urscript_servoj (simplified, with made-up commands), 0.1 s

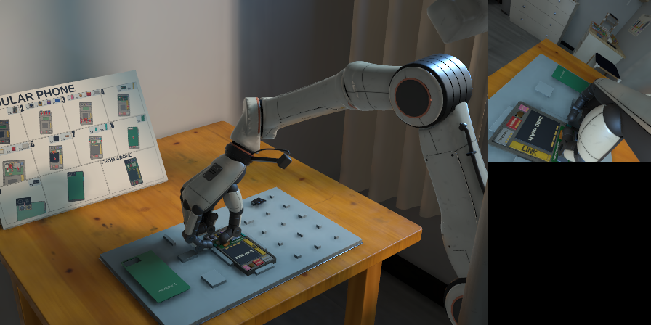R joints -20 21 98 21 74 -118, 515 313 768, -5 -1 -100, -15 99 0, 4, tips 25 47 155, 26 84 157, 9 61 105, -14 57 94, -30 56 84. Torso joints 283. Camera -494 671 1511, 82 -35 -45, -39 -92 0
servoj([-0.3492, 0.3625, 1.7074, 0.3720, 1.2978, -2.0673])
rq_move(247)
set_thumb([0.025, 0.047, 0.155])
set_index([0.026, 0.084, 0.157])
set_middle([0.009, 0.061, 0.105])
set_ring([-0.014, 0.057, 0.094])
set_little([-0.030, 0.056, 0.084])
set_torso([0.283])

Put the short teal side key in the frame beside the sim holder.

servoj([-0.3509, 0.3535, 1.7068, 0.3684, 1.2999, -2.0520])
rq_move(248)
set_thumb([0.025, 0.048, 0.155])
set_ring([-0.014, 0.057, 0.093])
